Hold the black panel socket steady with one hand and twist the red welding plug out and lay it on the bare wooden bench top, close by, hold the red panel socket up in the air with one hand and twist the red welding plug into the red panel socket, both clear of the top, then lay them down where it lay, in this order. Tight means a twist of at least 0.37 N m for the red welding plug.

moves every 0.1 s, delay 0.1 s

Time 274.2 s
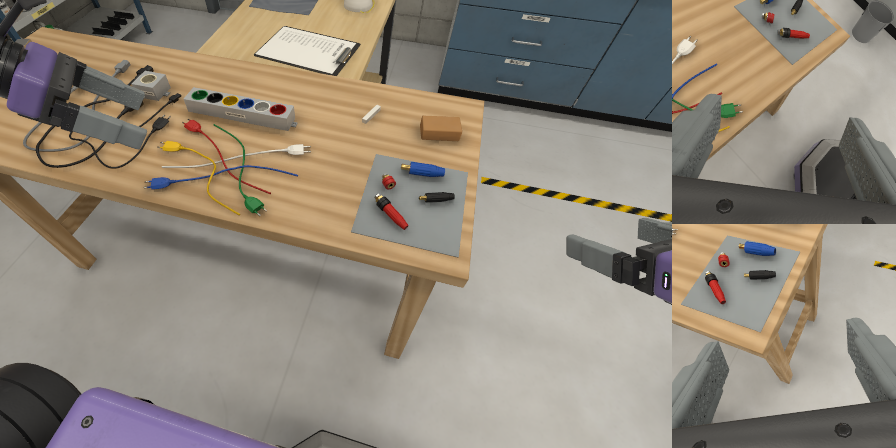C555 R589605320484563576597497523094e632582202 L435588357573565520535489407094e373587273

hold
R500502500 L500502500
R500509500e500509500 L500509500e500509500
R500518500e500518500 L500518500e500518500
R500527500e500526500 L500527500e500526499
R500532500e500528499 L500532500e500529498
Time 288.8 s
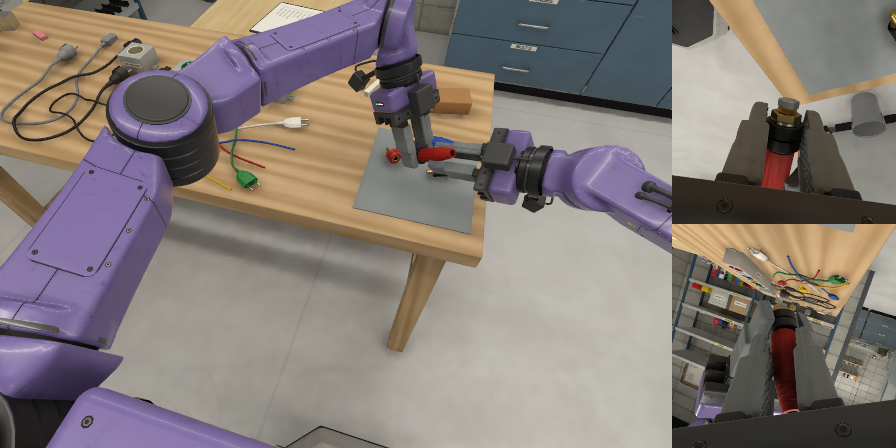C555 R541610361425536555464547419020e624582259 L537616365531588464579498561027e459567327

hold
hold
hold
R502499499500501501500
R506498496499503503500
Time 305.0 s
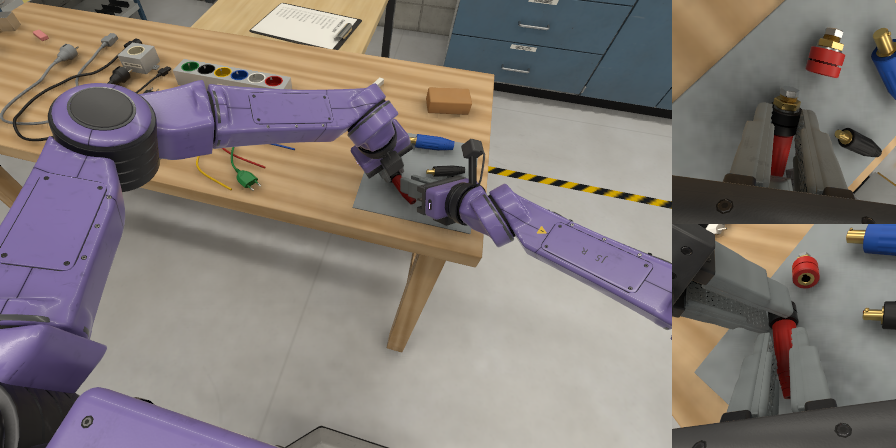C555 R537641376453548574588519544015e613596271 L530643385532589532582457538021e441572330

hold
R497515501 L502513502
hold
R497515501
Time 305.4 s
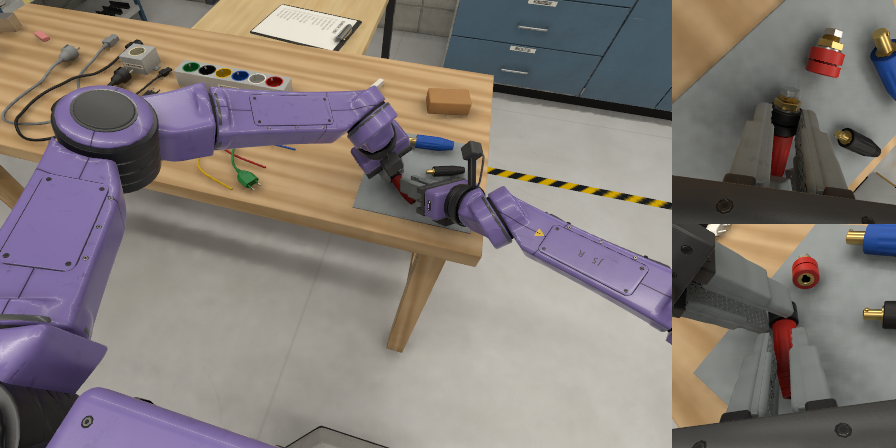C555 R537641377453547574588519544015e613597272 L531643386532589533582456537021e442573331

hold
hold
R496516501497499500485 L503515503498500501479
R495518501 L504517504
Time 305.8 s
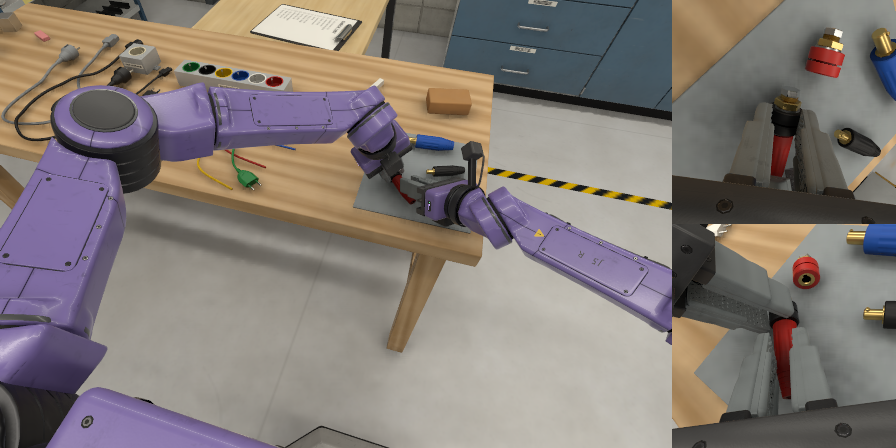C555 R537641377453547575588519544015e613597272 L531643386533588533582456537021e442573331

R494520501 L505519504
R493521501 L506521506
R492523501 L507523506
R491524500 L508524507
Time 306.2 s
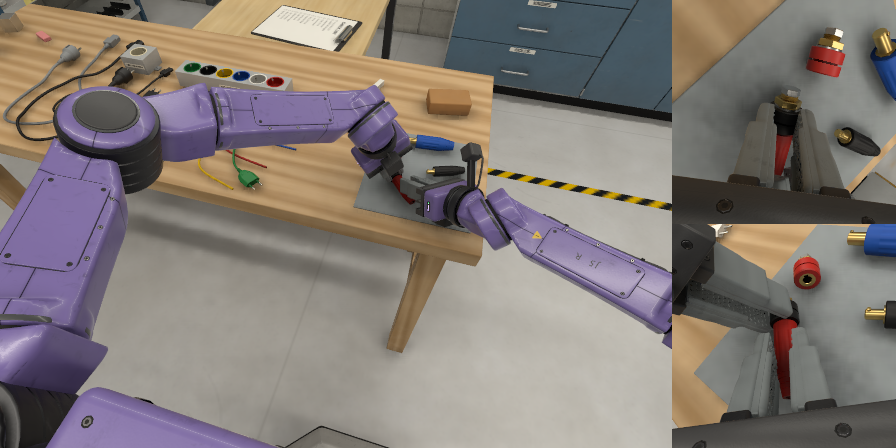C554 R537641378453546575588518544015e613599273 L531643387532589533582456538018e443573332

R490525500 L508525507
hold
L508526507
hold
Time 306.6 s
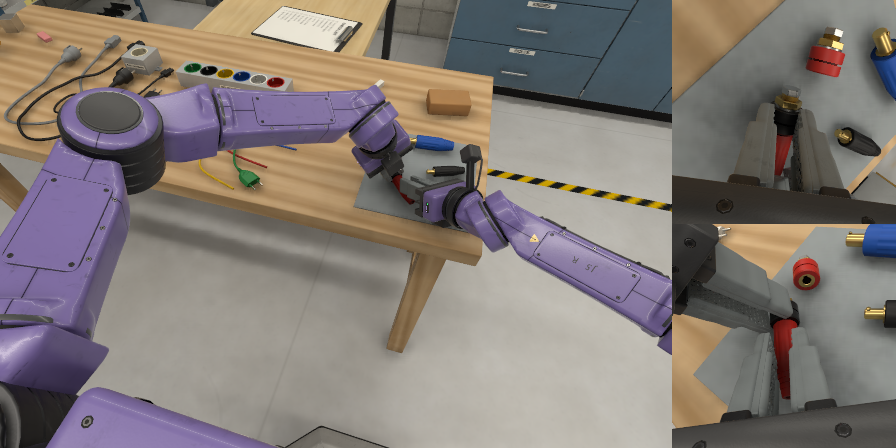C554 R537641378454545577589517543014e613600273 L531643387532589533582456537017e443573333

hold
hold
hold
hold
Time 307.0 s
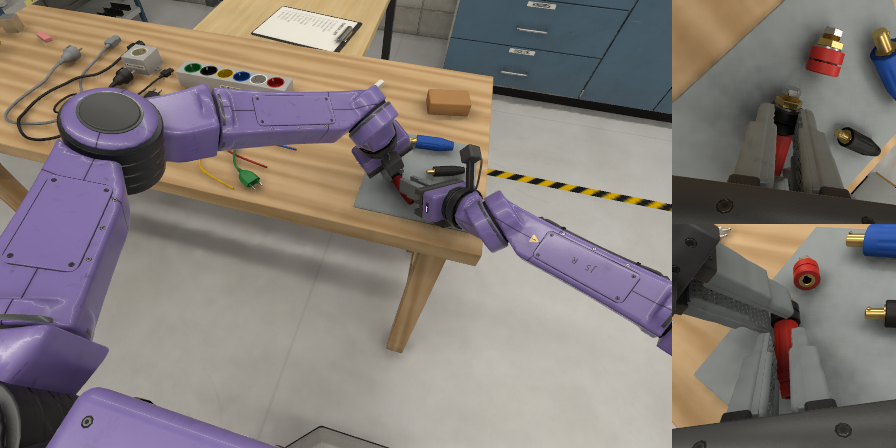C554 R537641378454545577589517543014e613600273 L532643387532589533582456537017e443573333

R491526501 L508526507
hold
hold
hold
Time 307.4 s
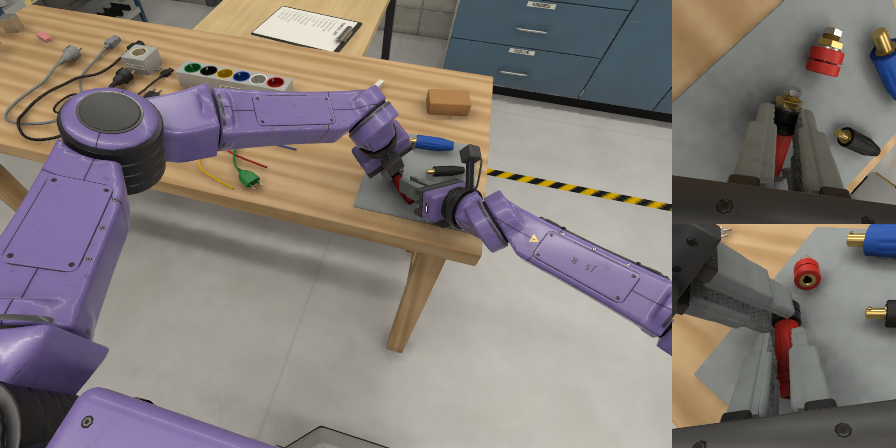C554 R537641378454545577589517543014e613600273 L532643387532589533582456537017e443573333

hold
hold
hold
hold
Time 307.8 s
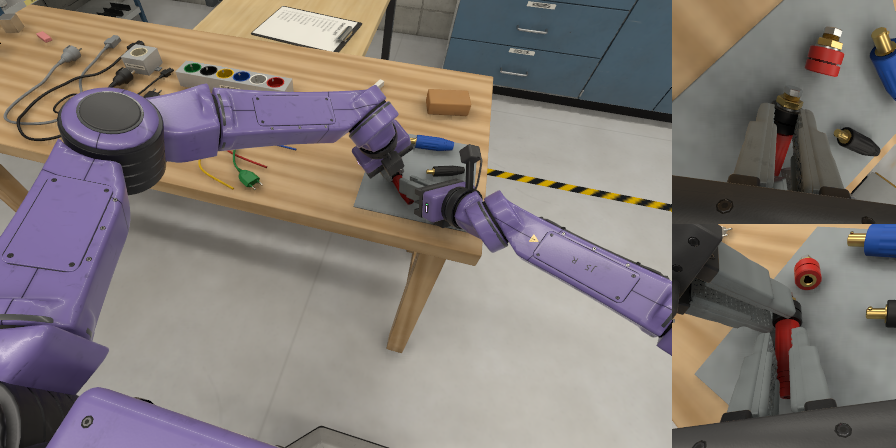C554 R537641378454545577589518543014e613600273 L532643387532589533582456537017e444573333

hold
hold
hold
hold
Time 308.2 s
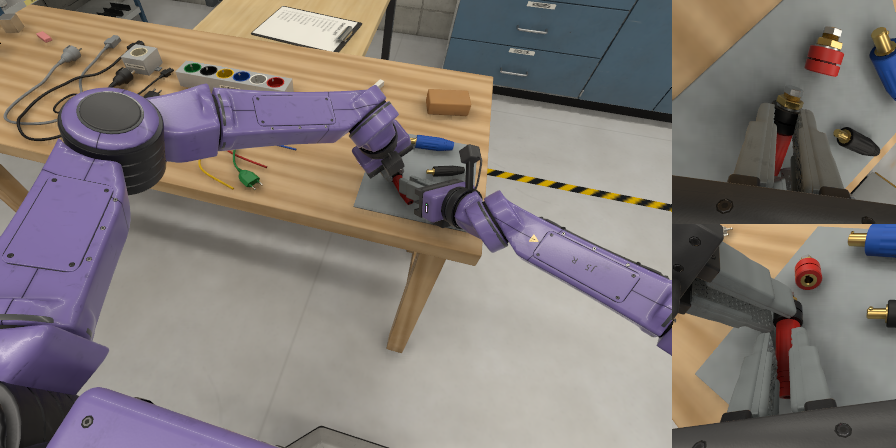C554 R537641378454545576589518543014e613600273 L532643387532588533582456537017e444573333

hold
hold
hold
hold
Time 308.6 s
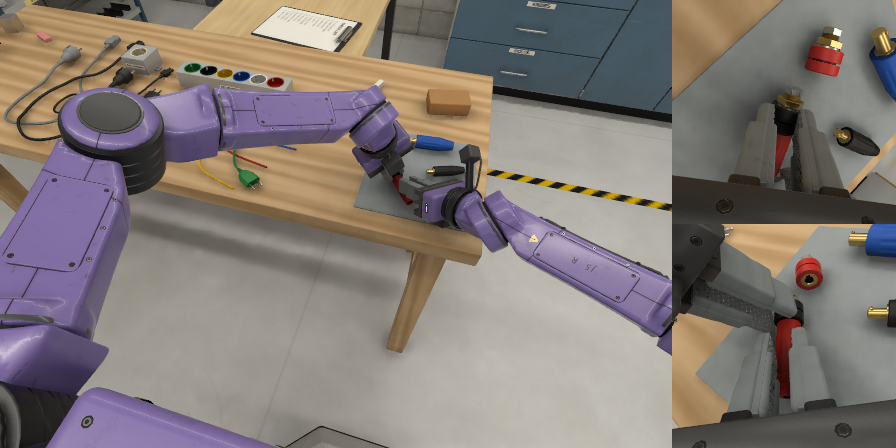C554 R537641378454545576588518543014e613600273 L532643387533588533582456537017e444574333

hold
hold
hold
hold
